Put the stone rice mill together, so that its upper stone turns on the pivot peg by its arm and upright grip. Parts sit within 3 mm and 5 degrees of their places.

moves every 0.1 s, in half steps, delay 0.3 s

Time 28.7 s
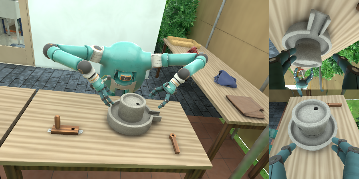C530 R487646468561579508514499401095t500442646i512553647m488554647e393606508 L561647480445579474542500409096t500559646i512446647m488445647e638594555

R432492462497502525500t500508500i500495500m500490500 L538510438522444480500t500492500i500511500m500512500
R432494462498502527500t500509500i500495500m500495500 L538510438524444482500t500491500i500505500m500505500
R431492460497502528500t500509500m500496500 L538510438525444483500t500491500i500505500m500505500
R434492460497500528500t500509500 L538512435525446486500t500491500m500504500
R432494462498502527500t500501500i500496500m500495500 L540512434524448489500t500499500i500501500m500501500
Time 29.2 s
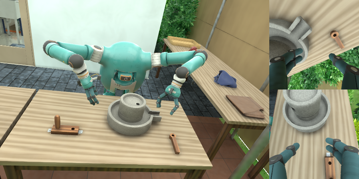C530 R467643458542590505512499401070t500452646i512539647m488539647e393602510 L573649464479594472581501442069t500548646i512463647m488462647e630586544

R431494460497502525500t500510498i500490498m500489498e514486492 L541514435524450492500t500493499i500507499m500507499e435504429
R431492460496502524500t500503500i500498500m500498500 L540516438522456496500t500497500i500501500m500501500e434514432
R432492462497502522500i500503500m500503500 L535522445519464498500t500493499i500504499m500505499
R432496462497500522500 L532530453514470499500t500498500i500497500m500498500
R435502462498500520500t500499500 L525536463507482499500
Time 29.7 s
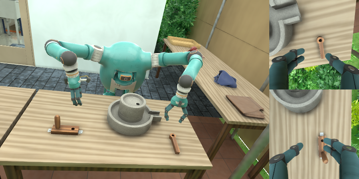C530 R447642447519598502511500401050t500464645i512531646m488531646e397599507 L584653447499600491599500487054t500538645i512468646m488467647e613584524

R441510467498502517500 L518540474502494499500
R455524474499500511500 L511540484m500499500
R465536481499500506500 L505538491
R477544487 L502538496
R489542493e494510502 L502536499
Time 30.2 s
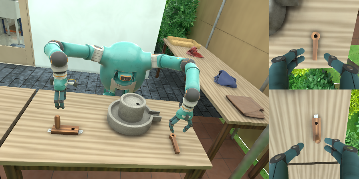C530 R429642437502600500510500400055t500463646i512536646m488536647e400599504 L591662437500600500600500506052t500535645i512466646m488466646e602594511

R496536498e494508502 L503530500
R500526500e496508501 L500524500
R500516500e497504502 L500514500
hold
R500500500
